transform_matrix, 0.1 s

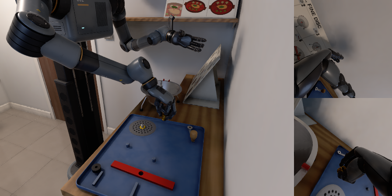R 548 -71 73, -1 1 -100, 99 14 -1, 15, tips 17 31 123, 25 62 124, 6 63 125, -14 43 57. L 553 179 354, 58 -79 17, -77 -48 42, 96, tips 17 13 122, 29 -106 123, 6 -107 125, -18 -107 121. Base. Camera 810 -637 467, -47 76 -45, 85 52 -1
right matrix: -0.138 0.990 -0.014 0.548 0.990 0.138 0.006 -0.071 0.008 -0.013 -1.000 0.073; gripper: 0.015; thumb: 0.017 0.031 0.123; index: 0.025 0.062 0.124; middle: 0.006 0.063 0.125; ring: -0.014 0.043 0.057
left matrix: 0.249 -0.773 0.583 0.553 0.378 -0.477 -0.794 0.179 0.892 0.418 0.173 0.354; gripper: 0.096; thumb: 0.017 0.013 0.122; index: 0.029 -0.106 0.123; middle: 0.006 -0.107 0.125; ring: -0.018 -0.107 0.121
base: 0.000 0.000 0.000

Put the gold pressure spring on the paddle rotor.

right matrix: -0.189 0.982 -0.014 0.537 0.982 0.190 0.006 -0.054 0.008 -0.013 -1.000 0.113; gripper: 0.000; thumb: 0.018 0.038 0.121; index: 0.025 0.058 0.124; middle: 0.006 0.058 0.123; ring: -0.013 0.042 0.056
left matrix: 0.249 -0.773 0.583 0.552 0.378 -0.477 -0.794 0.179 0.892 0.418 0.174 0.354
